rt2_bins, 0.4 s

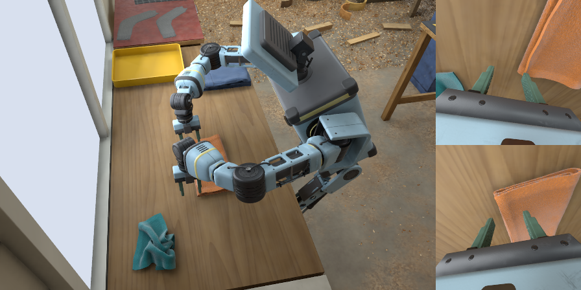R 517 -86 45, -11 29 -95, -99 -1 11, 58. L 555 158 39, -2 23 -97, -100 0 2, 57. Base. Camera 602 941 1198, -13 -65 -75, -98 20 0

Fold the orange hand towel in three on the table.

0 128 128 128 128 128 128 118 127 128 121 128 128 128 123 128 128 128
